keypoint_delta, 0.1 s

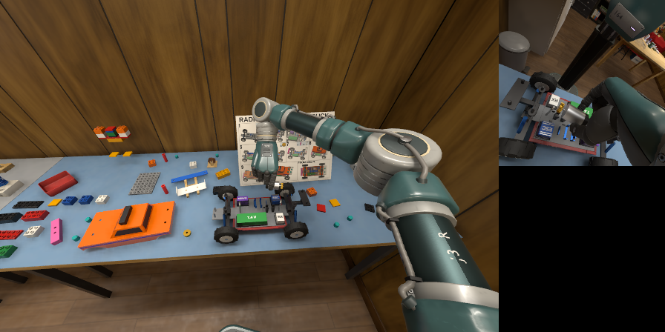R 68 405 360, 6 100 -4, -13 -3 -99, 12, tips 16 27 124, 16 64 125, 7 45 63, -10 43 56, -22 42 51. Base. Camera 1391, 0 68 74, 100 0 0

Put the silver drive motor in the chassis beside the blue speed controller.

R473531501497499491506500515t502519495i502484495m500500500r500499500l500500500 B500500500
